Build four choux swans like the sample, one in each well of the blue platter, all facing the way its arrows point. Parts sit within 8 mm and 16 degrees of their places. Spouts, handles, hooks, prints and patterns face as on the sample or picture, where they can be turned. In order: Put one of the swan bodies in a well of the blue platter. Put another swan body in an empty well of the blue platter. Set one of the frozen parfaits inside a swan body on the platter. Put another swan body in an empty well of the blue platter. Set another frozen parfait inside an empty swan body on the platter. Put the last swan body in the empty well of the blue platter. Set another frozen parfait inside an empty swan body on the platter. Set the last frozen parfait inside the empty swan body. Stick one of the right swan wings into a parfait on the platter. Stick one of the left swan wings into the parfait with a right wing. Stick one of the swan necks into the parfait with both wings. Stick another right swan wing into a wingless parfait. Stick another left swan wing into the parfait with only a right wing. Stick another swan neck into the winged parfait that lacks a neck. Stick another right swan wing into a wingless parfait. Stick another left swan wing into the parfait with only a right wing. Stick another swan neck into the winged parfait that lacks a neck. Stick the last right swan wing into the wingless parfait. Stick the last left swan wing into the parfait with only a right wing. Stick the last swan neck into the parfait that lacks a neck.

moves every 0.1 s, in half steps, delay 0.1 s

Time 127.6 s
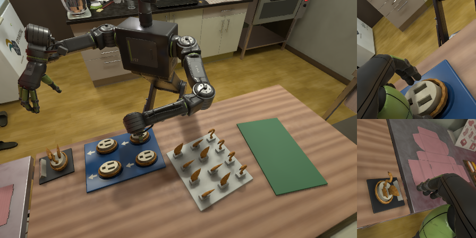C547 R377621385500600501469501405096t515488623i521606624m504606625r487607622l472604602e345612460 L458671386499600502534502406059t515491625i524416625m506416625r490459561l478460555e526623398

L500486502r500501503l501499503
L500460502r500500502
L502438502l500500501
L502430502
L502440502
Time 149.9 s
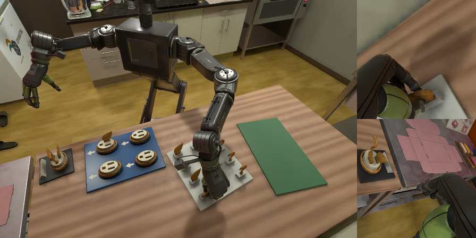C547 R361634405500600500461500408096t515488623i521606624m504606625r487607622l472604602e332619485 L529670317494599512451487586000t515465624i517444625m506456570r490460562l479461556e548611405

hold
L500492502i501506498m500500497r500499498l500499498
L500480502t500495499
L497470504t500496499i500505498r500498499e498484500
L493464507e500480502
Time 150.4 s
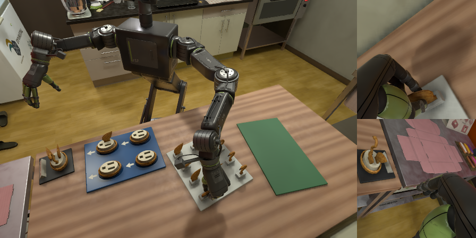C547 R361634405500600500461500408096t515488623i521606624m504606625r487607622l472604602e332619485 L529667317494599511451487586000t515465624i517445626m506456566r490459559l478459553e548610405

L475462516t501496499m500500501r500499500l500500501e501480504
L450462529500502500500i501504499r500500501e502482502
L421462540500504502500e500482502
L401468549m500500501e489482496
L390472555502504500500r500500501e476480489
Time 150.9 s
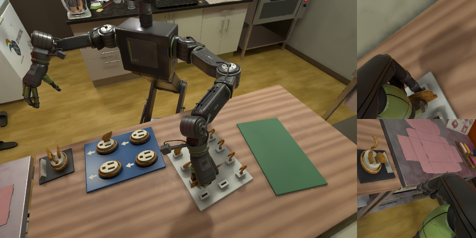C547 R361634405500600500461500408096t515488623i521606624m504606625r487607622l472604602e332619485 L516658324493599511452487587000t515466624i517444626m506456567r490458559l478459554e549605406

L388478557i500504499l501501501e468486486
L388482557502504500500e462486485
L388486557502506502500e455486481
L388488557e445488480
L388488559502504500500e439488481
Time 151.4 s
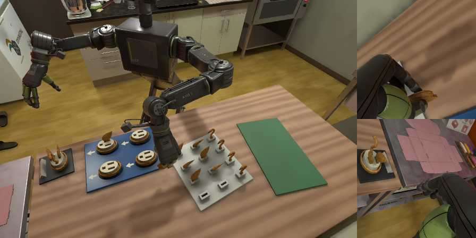C547 R361634405500600500461500408096t515488623i521606624m504606625r487607622l472604602e332619485 L482653341493599512456487589000t515466624i516444626m506456567r490458560l479460555e538600402

L388492559502506500500e432490481
L388492557e426494482
L390496557502504502500e419494485
L390496557502504502500e414492490
L392500555502504500500
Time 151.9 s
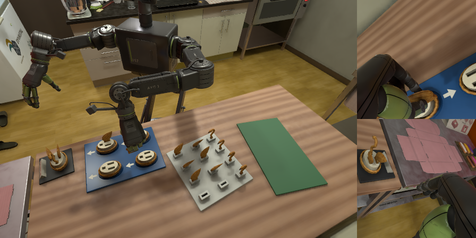C547 R361634405500600500461500408096t515488623i521606624m504606625r487607622l472604602e332619485 L454652355494599513459486590000t515466624i516444626m506456567r490458560l479460555e522597398

L395502554502504500500
L408510546500504500500
L426514537500504502500
L453520526
L479524514e475508502
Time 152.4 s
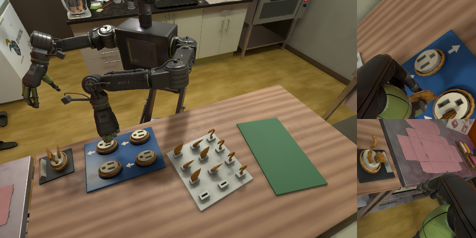C547 R361634405500600500461500408096t515488623i521606624m504606625r487607622l472604602e332620485 L429654367494599514462485591000t515466624i516444626m506456567r490458560l479460555e500599398

L495520505500502502500
L502508502
hold
L502498500500500500500
hold
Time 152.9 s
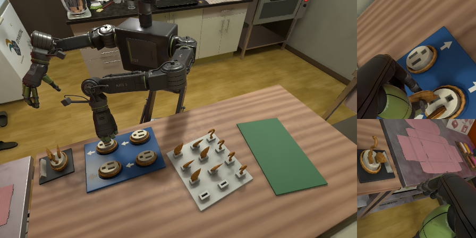C547 R361634405500600500461500408096t515488623i521606624m504606625r487607622l472604602e332619485 L428658368493599514463485592000t515466624i516444626m506456567r490458560l479460555e497600398

hold
hold
hold
L508498501
hold
hold
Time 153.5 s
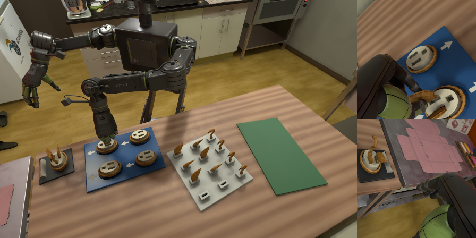C547 R361634405500600500461500408096t515488623i521606624m504606625r487607622l472604602e332619485 L428658368494599514463485592000t515466624i516444626m506456567r490458560l479460555e497600398

hold
hold
L500502502504498499500
L497506504
L499508504502498498500
L502508502
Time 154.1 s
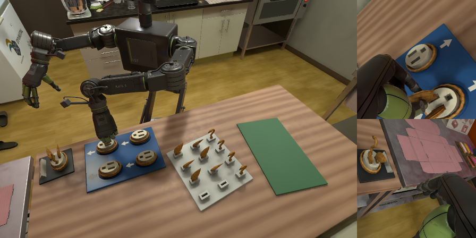C547 R361634405500600500461500408096t515488623i521606624m504606625r487607622l472604602e332619485 L427659369494599516462483591000t515466624i516444626m506456567r490458560l479460555e497601398

L502508500
L502508500
L504508503
L504510503
L504510501
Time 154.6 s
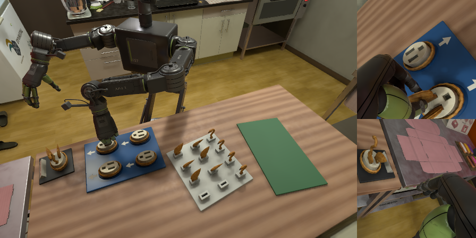C547 R361634405500600500461500408096t515488623i521606624m504606625r487607622l472604602e332619485 L427662369495599516462483591000t515466624i516444626m506456567r490458560l479460555e496602398

L502498500
hold
L502494502
hold
hold
hold
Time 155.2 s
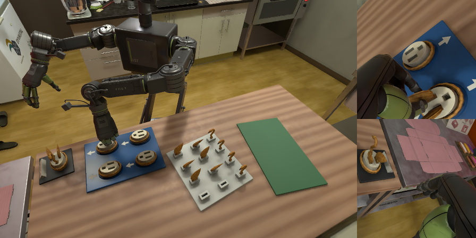C547 R361634405500600500461500408096t515488623i521606624m504606625r487607622l472604602e332619485 L427662369495599516462483591000t515466624i516444626m506456567r490458560l479460555e496603398

hold
L502500500
L502502500
hold
hold
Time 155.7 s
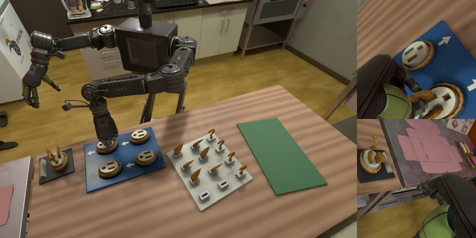C547 R361634405500600500461500408096t515488623i521606624m504606625r487607622l472604602e332619485 L427663369495599516462483591000t515466624i516444626m506456567r490458560l479460555e496603398

L504498503
hold
hold
Lt500493498i501507498
L502500500t500489497i502510496m500500499r500500498l500499499
L502504500i502510496m500500497l500499498
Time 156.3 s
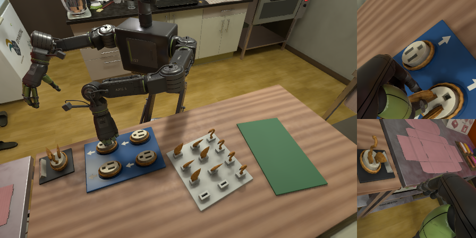C547 R361634405500600500461500408096t515488623i521606624m504606625r487607622l472604602e332619485 L427663369495599516462483591000t515465624i516445626m506456567r490458560l479460555e496603398

L502506502t501489496i502511496r500499497
L504506503m500500497l500499498
L504506503t502489497m500499498r499499498
L502506500
L502506500
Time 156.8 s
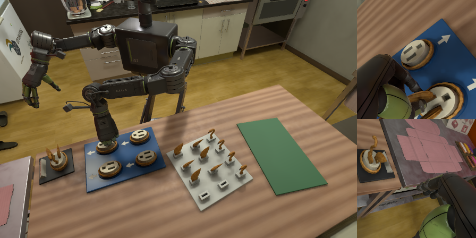C547 R361634405500600500461500408096t515488623i521606624m504606625r487607622l472604602e332619485 L428665369495599516462483591000t514465624i517445625m506455564r490457557l478458552e496604398

L502506502
hold
hold
L504500503t502490497i501509497l500500499
L504498503t501496499i501504499
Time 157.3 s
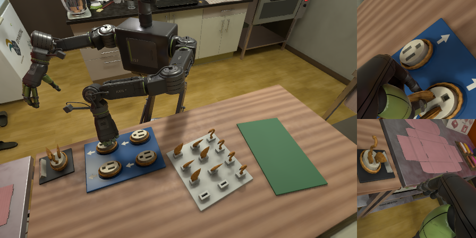C547 R361634405500600500461500408096t515488623i521606624m504606625r487607622l472604602e332619485 L427665369495599516462483591000t515465624i517445625m506455563r490457557l478458552e496605398

L502498502t500501500i500499500l500500501
L502496500t500503500i500498500l500500501
L504488501t500504500i499496500
L504478499t500508500i499490499m500500502r500500502l500500501
L504466499t500506500m500501506r500500504l501503503
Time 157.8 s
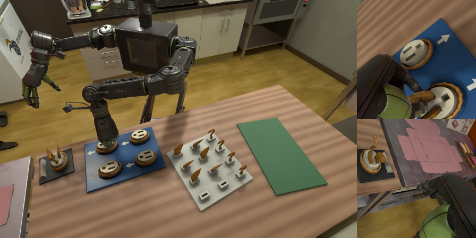C547 R361634405500600500461500408096t515488623i521606624m504606625r487607622l472604602e332619485 L428664369495599516462483591004t515468624i516443626m506455563r489457557l478458552e496604398

L509458498t500503500i499494500m500501504r500501504l501501503
L536448494m500501506l502503504
L567442490498498500500m500501505r501503504e557464498
L598452486i500501500m500500505l501501503
L617466481498498500500r500501503
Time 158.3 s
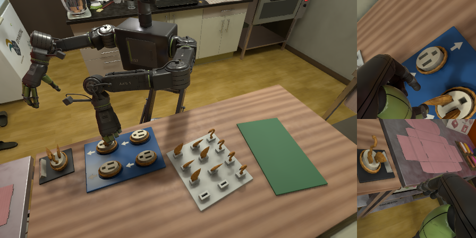C547 R361634405500600500461500408096t515488623i521606624m504606625r487607622l472604602e332619485 L435653367495599515461484591013t515473624i515433626m506457571r490459562l479462557e503598398

L626482478496498499500m500500502
L626492478496498497500r500500502l500499501e607498516
L626496478496496497500r500500501e604500523
L626498478496496497500l500500501e600508529
L626500478496496497500e597510536
